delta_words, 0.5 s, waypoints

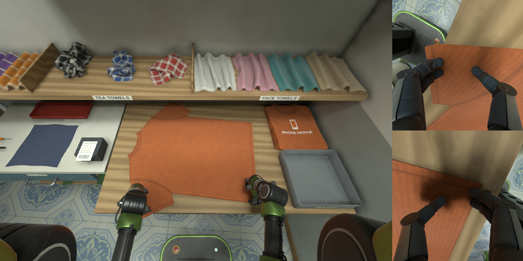R 259 882 254, 0 100 0, 23 0 -97, 45, tips 0 -32 145, 12 30 146, -12 31 146. L -243 883 216, 0 100 -1, -39 1 92, 52, tips 0 35 145, 12 -34 146, -12 -34 146. Base. Head 0 54. Camera 901, 0 81 58, 100 0 0

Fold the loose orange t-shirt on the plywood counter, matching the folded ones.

R down 4 open 1t500499500i500500500m500500500 L down 2 tipaway 0 open 1t500500500i500499500m500499500 B500500500 E500500
